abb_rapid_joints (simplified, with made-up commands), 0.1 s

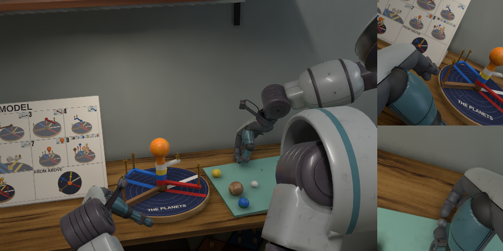R joints 129 21 -110 97 74 -52 95, 746 140 12, -28 35 -89, 95 -3 -31, 10, tips 25 37 134, 26 80 136, 9 55 93. L joints 5 24 65 132 82 -74 33, 418 533 103, 48 -63 -61, -82 -57 -5, 119, tips 21 14 152, 30 -130 154, 6 -130 155. Torso joints 335. Base. Camera -573 572 757, 90 -18 -40, -20 -98 -2
T_ROB_R: MoveAbsJ [129.4,20.7,-109.9,96.5,74.4,-52.4,95.0], v10, fine, tool0;
T_ROB_R: g_MoveTo 10.3;
T_ROB_R: Set_thumb [24.5,36.5,133.6];
T_ROB_R: Set_index [26.2,80.0,135.6];
T_ROB_R: Set_middle [8.6,54.6,93.4];
T_ROB_L: MoveAbsJ [4.9,23.9,64.8,131.7,82.3,-74.1,33.2], v10, fine, tool0;
T_ROB_L: g_MoveTo 119.0;
T_ROB_L: Set_thumb [21.4,13.7,151.9];
T_ROB_L: Set_index [29.9,-129.6,153.6];
T_ROB_L: Set_middle [5.8,-130.1,154.5];
Set_torso [335.5];
Set_base [0.0,0.0,0.0];

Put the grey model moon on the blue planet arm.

T_ROB_R: MoveAbsJ [129.2,20.7,-109.9,96.5,74.1,-52.3,95.0], v20, fine, tool0;
T_ROB_R: Set_thumb [24.6,36.4,133.7];
T_ROB_R: Set_index [26.1,80.4,135.7];
T_ROB_R: Set_middle [8.8,53.9,93.2];
T_ROB_L: Set_thumb [21.3,13.5,151.9];
T_ROB_L: Set_middle [5.8,-130.3,154.5];
